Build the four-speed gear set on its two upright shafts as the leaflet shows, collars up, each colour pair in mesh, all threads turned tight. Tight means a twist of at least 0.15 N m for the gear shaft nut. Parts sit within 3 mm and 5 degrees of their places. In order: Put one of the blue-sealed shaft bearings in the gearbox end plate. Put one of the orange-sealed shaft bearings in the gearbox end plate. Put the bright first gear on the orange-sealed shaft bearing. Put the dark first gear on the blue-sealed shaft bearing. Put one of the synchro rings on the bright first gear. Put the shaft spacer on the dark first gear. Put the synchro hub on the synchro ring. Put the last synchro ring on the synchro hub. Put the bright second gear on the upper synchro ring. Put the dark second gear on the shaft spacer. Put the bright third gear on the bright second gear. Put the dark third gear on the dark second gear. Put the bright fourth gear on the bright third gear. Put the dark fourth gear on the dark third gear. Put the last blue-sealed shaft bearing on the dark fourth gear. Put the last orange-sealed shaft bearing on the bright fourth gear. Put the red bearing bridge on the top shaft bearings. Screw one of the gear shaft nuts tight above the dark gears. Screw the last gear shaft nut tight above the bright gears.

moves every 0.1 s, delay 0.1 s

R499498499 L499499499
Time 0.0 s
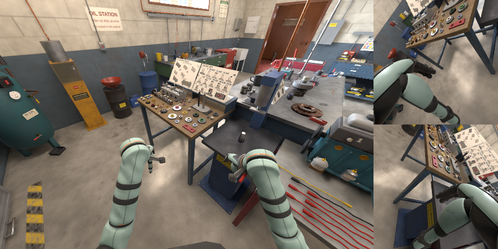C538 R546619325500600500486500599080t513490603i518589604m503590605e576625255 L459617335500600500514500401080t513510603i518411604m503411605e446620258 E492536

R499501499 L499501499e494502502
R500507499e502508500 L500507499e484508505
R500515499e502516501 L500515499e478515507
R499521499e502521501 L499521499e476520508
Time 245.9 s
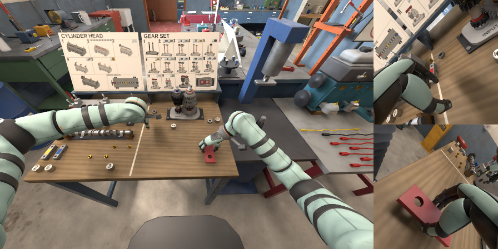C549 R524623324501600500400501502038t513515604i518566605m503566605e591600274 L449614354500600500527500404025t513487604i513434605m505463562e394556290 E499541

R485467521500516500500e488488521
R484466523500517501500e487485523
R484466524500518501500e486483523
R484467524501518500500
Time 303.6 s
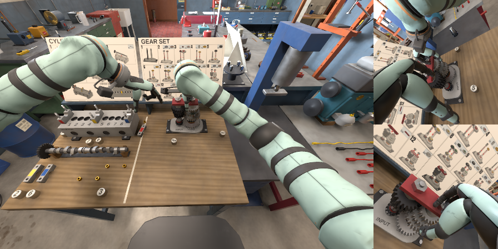C549 R500585356500600500515500599030t513509604i513567605m505537562e558573303 L465569335500600500414500449055t513507604i513415605m506464562e387545284 E499541

R499498497
R495498495i499504500
R493499497500497500500
R496498504500491500500i500499500
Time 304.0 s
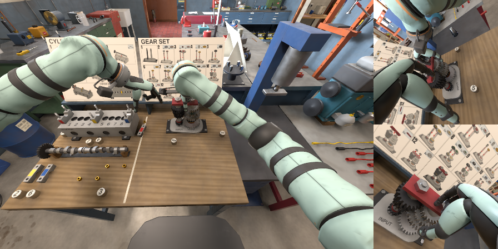C549 R498585355500600500513500599032t513509604i512571605m505537562e557573302 L465569335500600500414500449055t513507604i513415605m506464562e387545284 E499541

R500497511500487500500
R504498514500485500500
R508498515500485501500
R511498514500486501500
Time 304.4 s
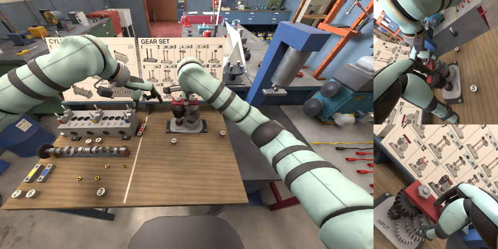C549 R499585361500600500492500600031t513509604i512570605m505537562e560571303 L465569335500600500414500449055t513507604i513415605m506464562e387545284 E499541

R514498511501486501500
R517498509501485500500
R514498506500489500500
R507498502500495501500
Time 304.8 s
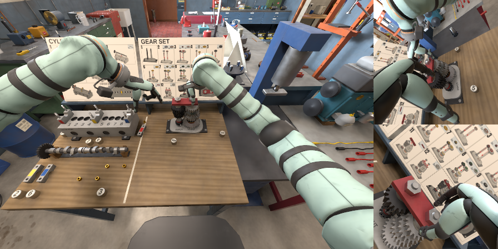C549 R505585366500600500472500596031t513509604i512570605m505537562e566570303 L465569335500600500414500449055t513507604i513415605m506464562e387545284 E499541

hold
hold
Rt500503500i500498500
Rt500505500i500495500
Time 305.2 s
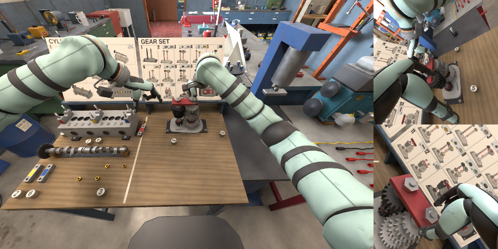C549 R505585366500600500471500596031t513509604i513569605m505537562e567571303 L465569335500600500414500449055t513507604i513415605m506464562e387545284 E499541

Rt500505500
Rt500505500i500495500
Rt500504500i500495500
R500499498500501500500t500504500i500495500
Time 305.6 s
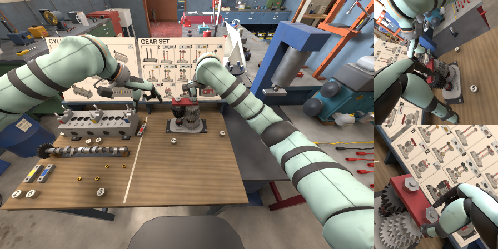C549 R505585366500600500471500596022t513515604i513563605m505537562e567571303 L465569335500600500414500449055t513507604i513415605m506464562e387545284 E499541

Rt500504500i500494500
Rt500504500i500494500
Rt500504500i500494500
Rt500504500i500499500
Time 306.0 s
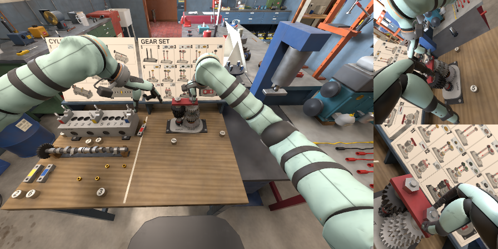C549 R505585366500600500472500596015t513520604i512558606m506537562e566571302 L465569335500600500414500449055t513507604i513415605m506464562e387545284 E499541

Rt500504500
Rt500501500i500496499
Rt501513496i502483495m500500499
Rt502525490i505471488m500500497
Rt504533485i508464482
Ri507465482m500500497
Rm500500497
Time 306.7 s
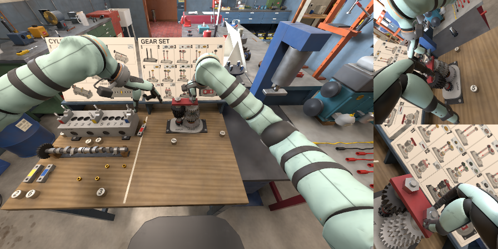C549 R505585366500600500472500596011t513523604i512556605m506537559e567571302 L465569335500600500414500449055t513507604i513415605m506464562e387545284 E499541

hold
R501498498500509500500m500500497
R501498498500525500500
R501498499500531500500
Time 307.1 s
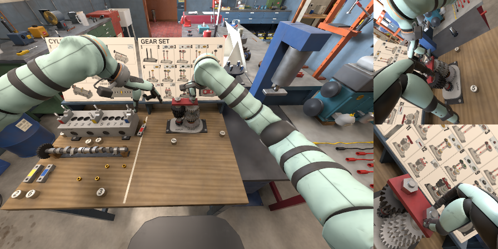C549 R505585366499600500489500599011t512523604i513556605m506537556e564570303 L465569335500600500414500449055t513507604i513415605m506464562e387545284 E499541

R501498498500526499500m500500498
R501498498500521499500
R502498498500519500500
R502498498500518500500t511532485m500501498
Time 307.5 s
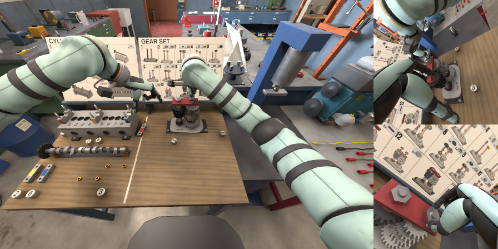C549 R505585366500600500523500597010t507523604i514555605m506537554e557569303 L465569335500600500414500449055t513507604i513415605m506464562e387545283 E499541

R502498498500518500500
R503498498500519500500
R502498497500519500500t514533484e483494500
R502498497500519499500
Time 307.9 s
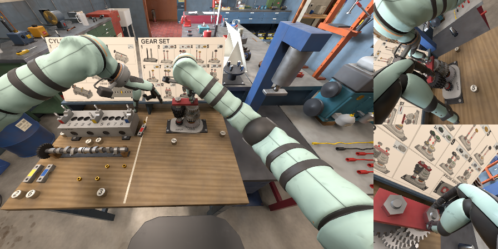C549 R505585366499600500549500587010t506523603i515555605m506538552e551568303 L465569335500600500414500449055t513507604i513415605m506464562e388545283 E499541

R502498497500519499500e485488501
R502498497500515500500
Rt517533484
hold
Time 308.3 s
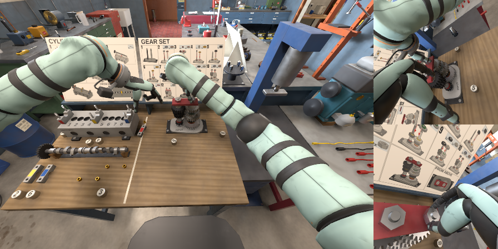C549 R505585366500600500565500576010t504524603i515554605m506538552e546565303 L465569335500600500414500449055t513507604i513415605m506464562e388545283 E499541

Rt519533484
Rt520534483
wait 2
R502498497500500500500t521534483i504467483
hold
Rt522535482
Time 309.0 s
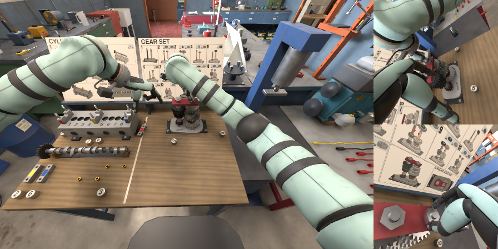C549 R505585366500600501564499577010t505523603i515555605m506538552e546565304 L465569335500600500414500449055t513507604i513415605m506464562e387545283 E499541

hold
Rt513522492i501477490
R501498497500503500500t502504499i500496499
Rt499499500i499501500e499493502
R500498499499501500500t499498500i496502500
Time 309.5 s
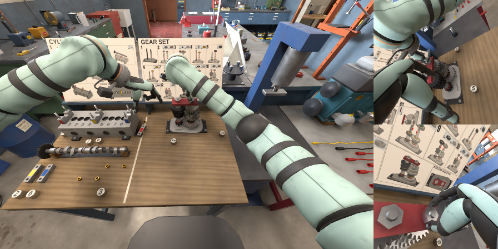C549 R505585366500600501565499576012t506523603i518557606m506538552e546564304 L465569335500600500414500449055t513507604i513415605m506464562e387545284 E499541

Rt499497500i498501500
Ri499502500
Rt503492500i499507500m500499503
Rt505488500i498514499m500498506
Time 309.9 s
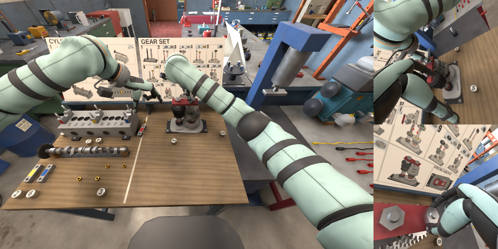C549 R505585366500600500565500576017t505519603i516560606m506538553e546564304 L465569335500600500414500449055t513507604i513415605m506464562e387545284 E499541

Rt506485501i497517499m500499507
Rt504484501i497517500m500499506
Rt503484501i498514500m500500504
Rt502488500i499509499
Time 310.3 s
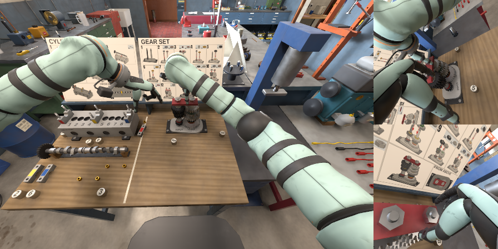C549 R505585366500600500565500576047t511499605i513582606m506536561e546564304 L465569335500600500414500449055t513507604i513415605m506464562e387545284 E499541

Rm500501502
hold
hold
R501498498
Re501496501
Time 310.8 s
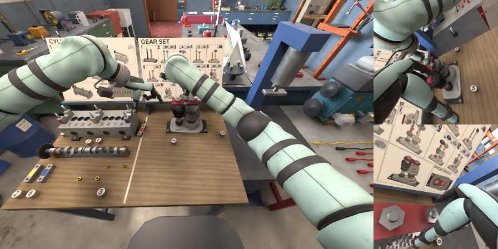C549 R505585366500600500565500576053t512493604i513582606m506537562e546564304 L465569335500600500414500449055t513507604i513415605m506464562e387545284 E499541

hold
R501493498
R501482497
R504473496e502486503
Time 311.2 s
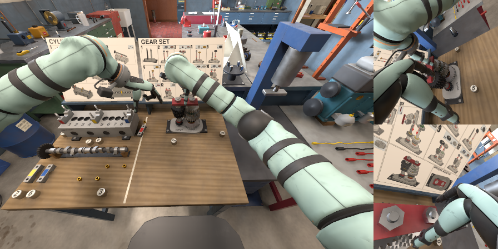C549 R505583366500600500565500576054t512493604i513582606m506537562e546561305 L465569335500600500414500449055t513507604i513415605m506464562e387545284 E499541

R510471492500497500500e515481505
R518474486500494500500e532478506
R529481477500490501500e552480503
R538487471500486500500e564482498
